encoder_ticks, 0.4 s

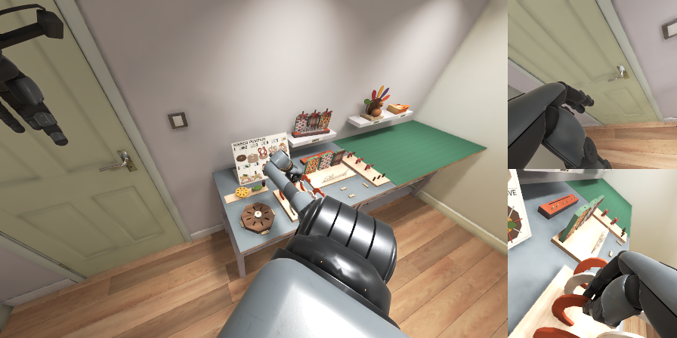R joints 3 38 21 61 -3 -83 94, 327 -744 147, -1 0 -100, -52 -86 0, 0, tips 16 39 123, 24 55 124, 6 55 125, -13 40 64. L joints 114 35 -68 65 -100 90 -125, 588 -79 661, 0 0 -100, -100 0 0, 96, tips 17 13 122, 29 -106 123, 6 -107 125, -18 -107 121. Torso joints 830. Camera 99 -69 813, 44 -62 -65, -81 -59 0
2087,2483,2285,2747,2011,1098,3114,0,16,39,123,24,55,124,6,55,125,-13,40,64,3341,2441,1275,2790,906,3073,624,96,17,13,122,29,-106,123,6,-107,125,-18,-107,121,830

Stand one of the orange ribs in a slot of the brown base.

2068,2495,2288,2797,2029,1064,3104,0,23,77,102,22,36,115,6,34,113,-13,40,59,3341,2443,1276,2792,906,3073,624,96,17,13,122,29,-106,123,6,-107,125,-18,-107,121,830
